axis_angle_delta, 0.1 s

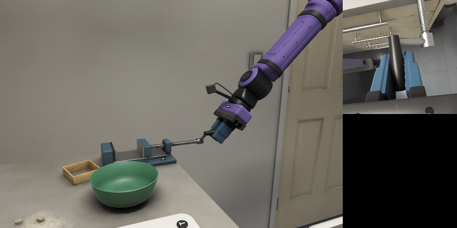R 710 204 971, 1 65 -76, 100 0 1, 15. Camera 129 556 1176, 92 -34 -21, -34 -94 0

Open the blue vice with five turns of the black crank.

position: -0.8 0.0 -5.2; rotation: 0.38 0.67 -0.64 0.6; gripper: 1.0
